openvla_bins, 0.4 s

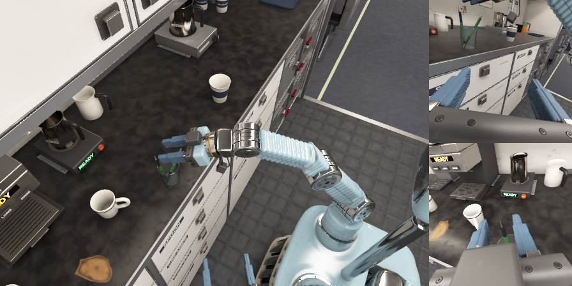R -130 21 814, -94 13 33, 10 -80 59, 40. L 29 304 766, -13 -75 64, 99 -8 10, 94. Camera 1760, -1 -59 -80

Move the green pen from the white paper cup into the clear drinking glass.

161 151 134 122 149 113 108 128 128 128 128 128 128 255
